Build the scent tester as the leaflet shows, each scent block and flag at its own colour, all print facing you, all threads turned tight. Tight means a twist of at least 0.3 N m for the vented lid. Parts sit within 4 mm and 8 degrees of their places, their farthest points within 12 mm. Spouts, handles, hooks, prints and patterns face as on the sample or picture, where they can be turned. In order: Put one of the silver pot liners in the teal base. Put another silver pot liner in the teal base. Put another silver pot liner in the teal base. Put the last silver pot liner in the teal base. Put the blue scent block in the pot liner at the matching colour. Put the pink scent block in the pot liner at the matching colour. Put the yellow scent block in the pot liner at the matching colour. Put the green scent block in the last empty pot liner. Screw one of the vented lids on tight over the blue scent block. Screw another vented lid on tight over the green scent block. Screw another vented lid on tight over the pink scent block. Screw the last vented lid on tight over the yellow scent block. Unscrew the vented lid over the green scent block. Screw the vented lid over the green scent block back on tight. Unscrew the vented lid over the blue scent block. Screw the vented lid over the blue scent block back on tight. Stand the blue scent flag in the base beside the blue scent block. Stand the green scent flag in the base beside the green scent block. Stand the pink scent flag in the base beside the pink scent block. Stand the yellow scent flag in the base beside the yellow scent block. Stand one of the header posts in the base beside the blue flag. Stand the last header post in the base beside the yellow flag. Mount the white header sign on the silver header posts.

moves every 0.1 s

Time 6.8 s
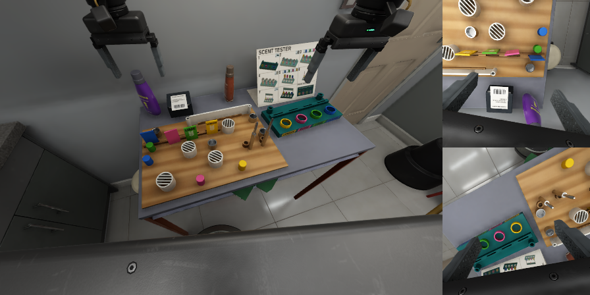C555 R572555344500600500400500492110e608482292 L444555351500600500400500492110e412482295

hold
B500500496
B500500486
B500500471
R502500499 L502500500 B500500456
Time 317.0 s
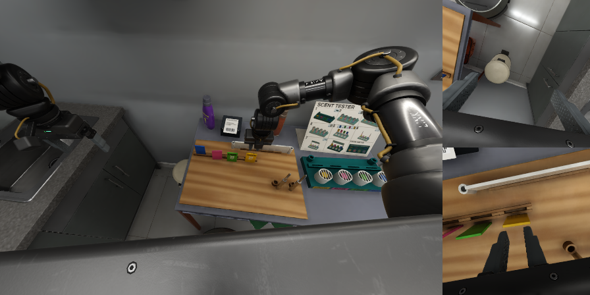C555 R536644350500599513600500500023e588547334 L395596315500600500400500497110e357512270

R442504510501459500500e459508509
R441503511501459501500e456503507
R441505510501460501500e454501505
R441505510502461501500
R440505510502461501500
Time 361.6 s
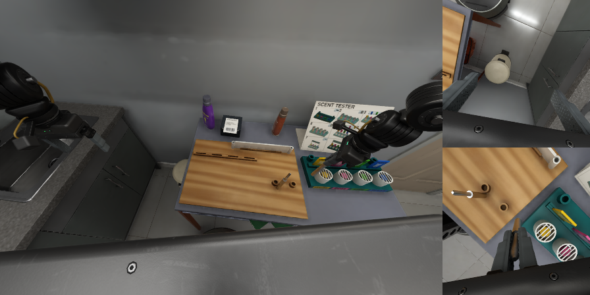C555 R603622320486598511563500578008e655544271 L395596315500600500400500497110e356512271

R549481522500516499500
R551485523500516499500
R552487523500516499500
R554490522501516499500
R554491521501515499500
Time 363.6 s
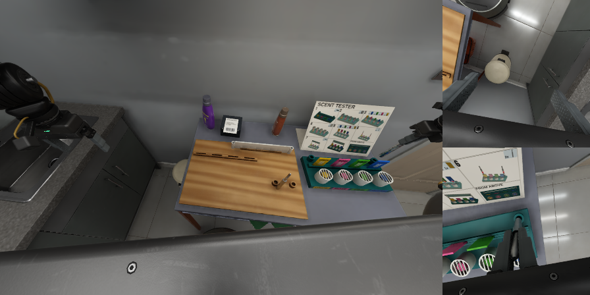C555 R696628346501598517600500495008e640552299 L395596315500600500400500497110e356512270

R500500500500500500500
R500500500
hold
R500502501
R500508500
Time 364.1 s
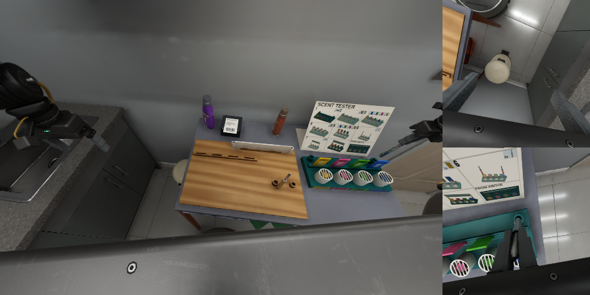C555 R697628346501598517600500495008e639553300 L395596315500600500400500497110e356512270

R500515499
R500519499
R500518500
R499515500
R499513500
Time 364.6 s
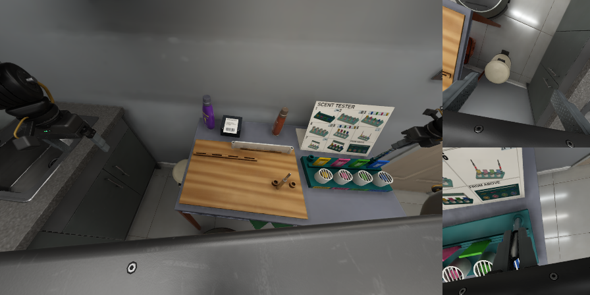C555 R696636346501598517600500495008e639558299 L395596315500600500400500497110e356512270

R500513500
R500516500
R500518501
R500519501
hold
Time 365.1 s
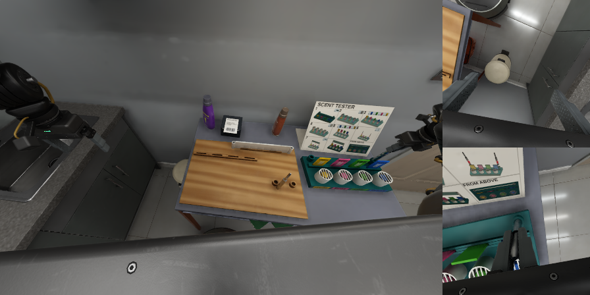C555 R697643347501598518600500494008e639563300 L395596315500600500400500497110e357512271

R500507501
hold
hold
R500507501
R500509501
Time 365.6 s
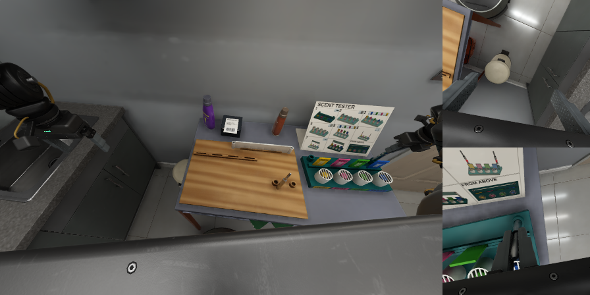C555 R697643347501598518600500494008e639563300 L395596316500600500400500497110e357512271

R500512501
R500514502
hold
hold
hold
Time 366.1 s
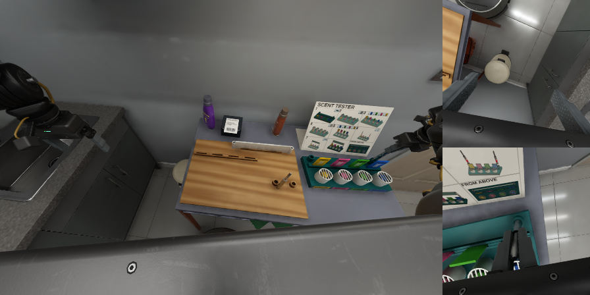C554 R698643347502598518600499494008e640565301 L395597316500600500400500497110e358512271

R501508502
R501503502499500501512
R501501502
R500501501
hold
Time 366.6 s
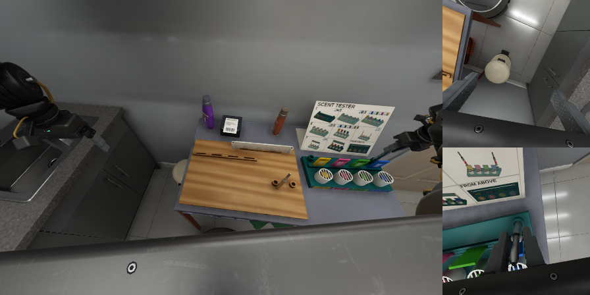C555 R696644347501599516600500494020e638564300 L395596315500600500400500497110e356512270

R499495498
R499485499
R500474500
R500465501
R500462500e499478503
